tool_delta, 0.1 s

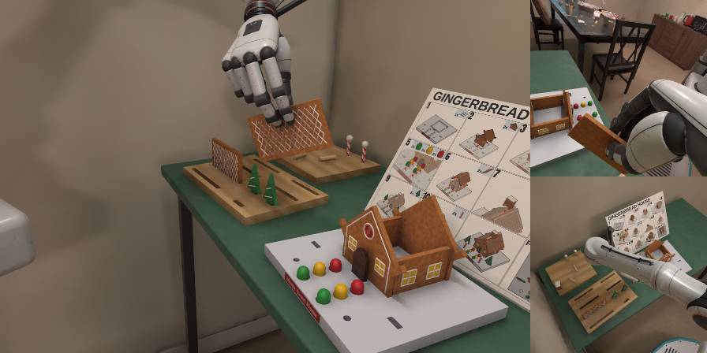R 40 171 740, 31 94 -15, -35 -3 -93, 3, tips 22 53 176, 33 78 178, 9 77 178, -15 61 79, -31 59 72. Base. Camera 1181, 1 37 93, 100 -3 0

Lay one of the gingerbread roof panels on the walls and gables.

R545526513491506484497t501517494i498492497m499490495r500500500l501500500 B500500500
